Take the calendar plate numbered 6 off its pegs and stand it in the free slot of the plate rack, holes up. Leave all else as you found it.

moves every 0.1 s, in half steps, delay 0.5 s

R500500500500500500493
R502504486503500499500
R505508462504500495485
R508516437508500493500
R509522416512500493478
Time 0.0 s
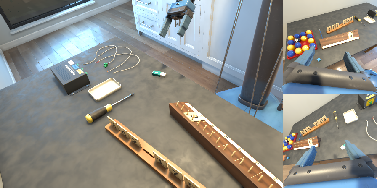C542 R516593437452558435440532573094e602553530 L599578332423560479488519597094e656556422

R511526401513500491500
R513526398513500491492
R514524400514500489500
R516524401514500489493
R516524401513498491500
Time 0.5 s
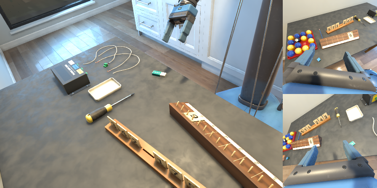C542 R517596426454563438441531575075e595555527 L599578332423560479488519597094e656556422

R514522405513498491493
R511518421511500490500
R508514442508500493500
R506508465504500495500
hold
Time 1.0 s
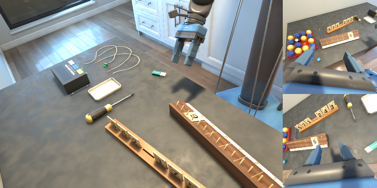C542 R521604398460575447444526579057e579557505 L599578331423560479488519597094e656556422

hold
hold
hold
hold
L500498500
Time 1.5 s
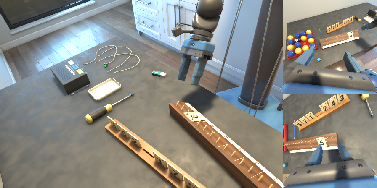C542 R523608381465581453445523581050e572552483 L599578331423560479488519597094e656556422

Re500508500 L500498500e501508498
R500498500 Le499512497
Re500516500 Le499516497
Re500518500 Le500516496
Re500522500 Le500520496
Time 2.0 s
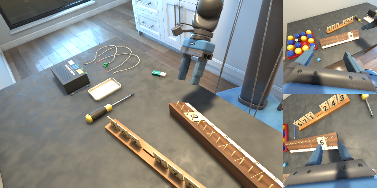C542 R523608382465581453445523580050e572552484 L599578332423560479488519597094e656556422

Re500524500 Le499522493
Re500526500 Le499526493
Re500530500 Le500528491
Re500532500 L500496500e498530490
R500498500e499534497 Le499532488
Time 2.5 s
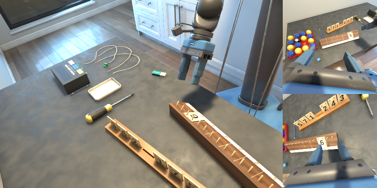C542 R523608381465581453445523580050e572555484 L599578332423560479488519597094e656559422

Re499536497 Le499534488
Re498538495 Le498536486
Re498538495 Le499538484
Re498538495 Le497538483
Re497538492 Le497536483
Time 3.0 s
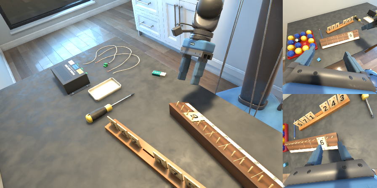C542 R523608381465581453445523580050e572565484 L599578332423560478488519597094e655569419

Re497536492 Le498536481
Re497536492 Le496534480
Re497536492 Le497534479
Re496536489 Le497534479
Re496536489 Le497534479
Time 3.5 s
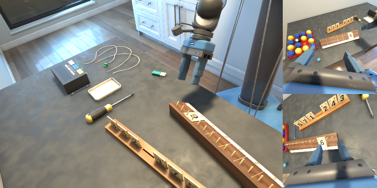C542 R523608381465581453445523580050e572574483 L599578332423560478488519597094e655577416

Re495534487 L500500500e498532477
Re495534487 Le496532476
Re495534487 Le497532474
Re495534487 Le497532474
Re494532484 Le497530474
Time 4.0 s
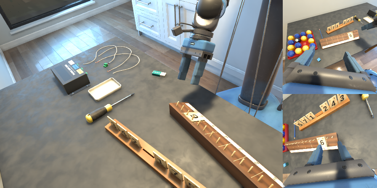C542 R523607381465581453445523580050e571584481 L599578332423560478488519597094e654587410

R500500500e494532484 Le495528473
Re494532484 L500500500e496528471
Re494532484 Le496528471
Re492530483 Le496526471
Re493528481 Le496524471
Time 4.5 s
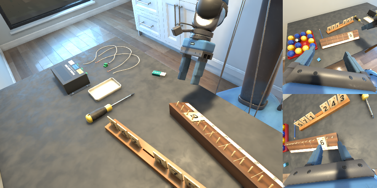C542 R523608381465581453445523580050e569593477 L599578331423560478488519597094e653596403

R500500500e494526484 Le497522474
Re495520487 Le497518479
R500500500e496516489 Le499514484
Re497514492 Le499510488
Re497510492 L500502500e498510490
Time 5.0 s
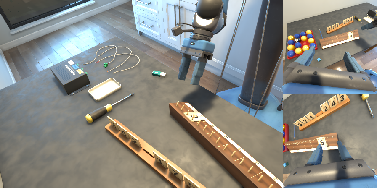C542 R523607381465581453445523580050e567604472 L599578331423560479488519597094e652605394

Le499508493
hold
hold
hold
hold
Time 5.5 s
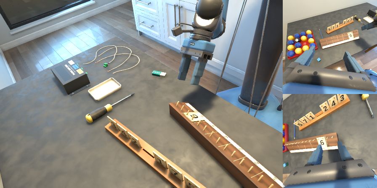C542 R523608381465581453445523580050e566608469 L599578331423560479488519597094e651608389

R502510490510500494500
R507518477520500485500
R509526462531500477500
R512530455540500472500
R514528456540500472500 L500500500
R512524461537500473500
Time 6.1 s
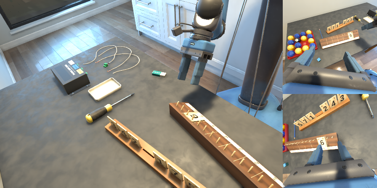C542 R523608381465582454445522581050e566609468 L599578331423560479488519597094e651609389

R509518471530500479500
R508512479521500483500
R505508489511500490500
R502502496
R501500498500500500500
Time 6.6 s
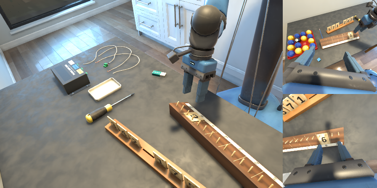C542 R526616369489599487449505586050e558589446 L599578331423560479488519597094e651609389

R500500500500500500500
hold
hold
R499510493504500491500
R500522487510500485500
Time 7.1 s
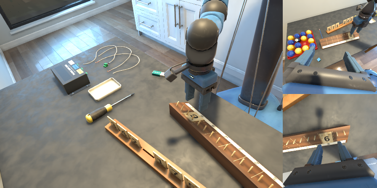C542 R527618366497600498449500586050e556579440 L599578332423560479488519597094e651609389

R495528487509500486500
R493528488504500491500
R491522491
R491516496501500498500
R493512497
R495508497
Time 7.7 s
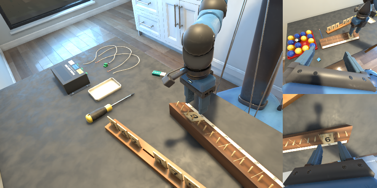C542 R527621365503600502449500586050e554574437 L599578332423560479488519597094e651609389

hold
hold
hold
R498504499499500502460
R498504499499500502460
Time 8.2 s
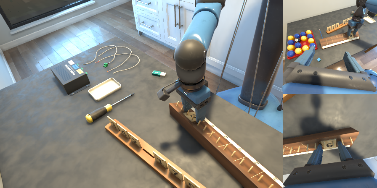C542 R525627362508600505449500586050e551564433 L599578332423560479488519597094e651609389

R498504499500500500460
hold
R498504499500502500460
R498504499500502500490
R497504501500500500490
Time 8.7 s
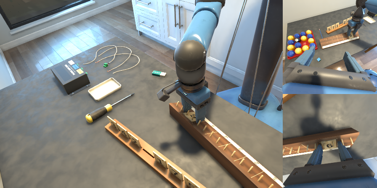C542 R525627362507600505449500586050e551564433 L599578332423560479488519597094e651609389

R497504501500500500490
hold
hold
hold
hold
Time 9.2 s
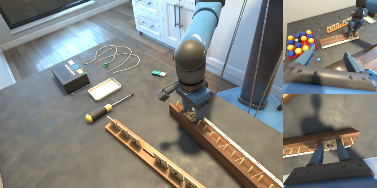C542 R525627362508600504450500586044e551564433 L599578332423560479488519597094e651609389

hold
R500498500
R503492504
R506486505
R510480507
R514476509
R514474509498500504500
R513468506492498512500
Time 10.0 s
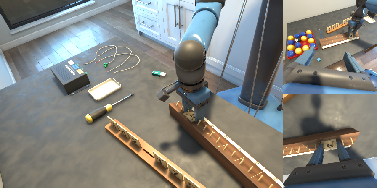C542 R525626362508600504450500586044e551564433 L599578331423560479488519597094e651609389

R507460503487498523500
R482456487481496531500
R452456466475492535500
R435462456471488537500
R429474453471488537500
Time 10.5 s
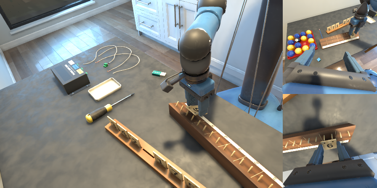C542 R528619364503600501449501586044e554574437 L599578331423560479488519597094e651609389

R427486452471490537500
R427496452470490539500
R427504452470488539500
R427508452471488537500
R433508455472488535500
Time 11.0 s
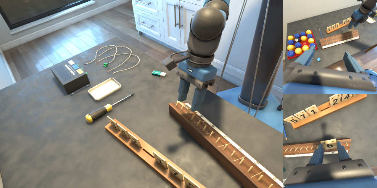C542 R518609357476595480443503582044e557580440 L599578331423560479488519597094e651609389

R439506460473490534500
R453504469478492527500
R468504478484494519500
R485502490
R496500498
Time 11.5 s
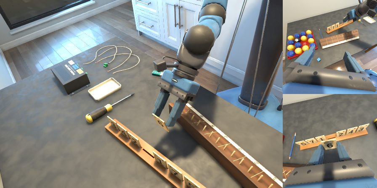C542 R498609344449573454434502575044e556584443 L599578331423560479488519597094e651609389

R500500500
hold
R500504500
R499520497499498502500
R498538495500498504500
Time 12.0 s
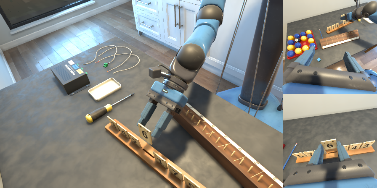C542 R488610337441555441430500571044e554586445 L599578331423560479488519597094e651609389

R497548496502500505500
R499548497503500504500
R501538498503500504500
R503524499
R502514501
R500508500
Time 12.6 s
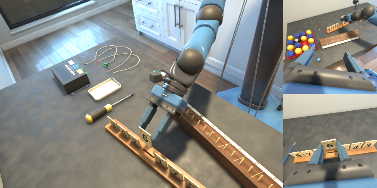C542 R488616337440554441429498571044e554585445 L599578332423560479488519597094e651609389

hold
R500500500
hold
hold
hold
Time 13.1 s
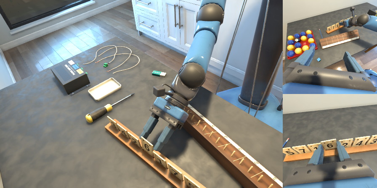C542 R488624336439554442430496571044e554584444 L599578331423560479488519597094e651609389

hold
R499500502
R501502503
R502504501
hold
R501500498
R500504500496500498500
R499504502494500495500
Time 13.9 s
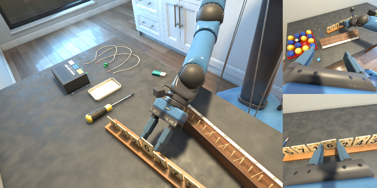C542 R488625336439554442430496571044e554584444 L599578331423560479488519597094e651609389

R498504504494500495500
R499502502494500495500
R499502502
hold
R500500500
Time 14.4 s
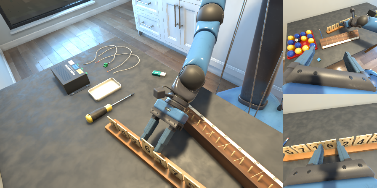C542 R488626336439554441430498571044e554584444 L599578331423560479488519597094e651609389

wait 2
R500504500
R500508500
R500506500
R500504500500500500510
hold
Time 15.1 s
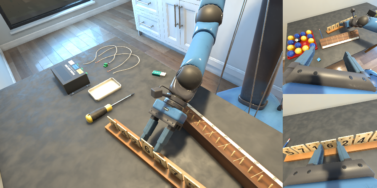C542 R488627336441553439430502571044e554585445 L599578331423560479488519597094e651609389

hold
hold
hold
hold
hold
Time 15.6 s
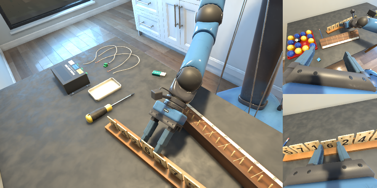C542 R488628336441553439430502571044e554585445 L599578331423560479488519597094e651609389

hold
hold
R499498502
hold
hold
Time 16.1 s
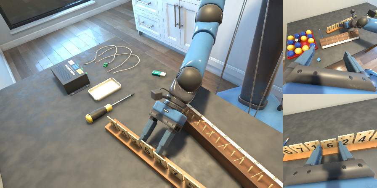C542 R488629336441553440430502571054e554585445 L599578331423560479488519597094e651609389

hold
hold
hold
hold
R511486510500500500504
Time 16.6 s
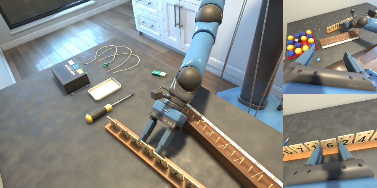C542 R488628337441553440430502571054e554585445 L599578331423560479488519597094e651609389

R521470521500500500518
R528448529
R532428531500500500533
R534420531
R532420531500500500529
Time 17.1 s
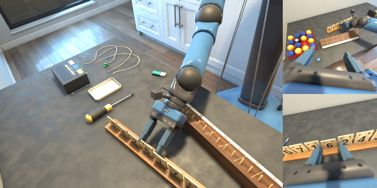C542 R488628337441553440430502571054e555587446 L599578331423560479488519597094e651609389

R526434525
R518454518
R507474508
hold
R500498500
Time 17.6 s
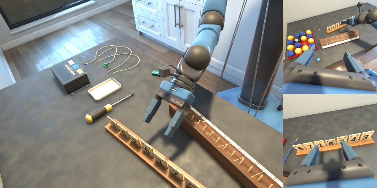C542 R496611345441553439429502571087e560597454 L599578332423560479488519597094e651609389

hold
hold
hold
hold
hold
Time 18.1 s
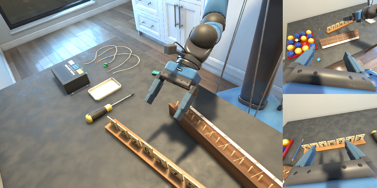C542 R500602348441553439429502571094e561598454 L599578332423560479488519597094e651609389

hold
hold
hold
hold
hold
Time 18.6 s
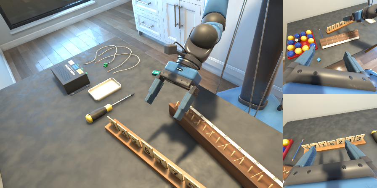C542 R500602348441553439429502571094e561598454 L599578331423560479488519597094e651609389

hold
hold
hold
hold
hold
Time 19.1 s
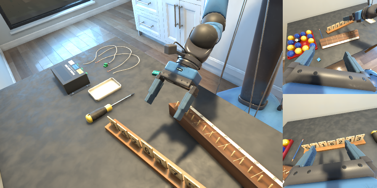C542 R500602348441553439429502571094e561598454 L599578331423560479488519597094e651609389

done
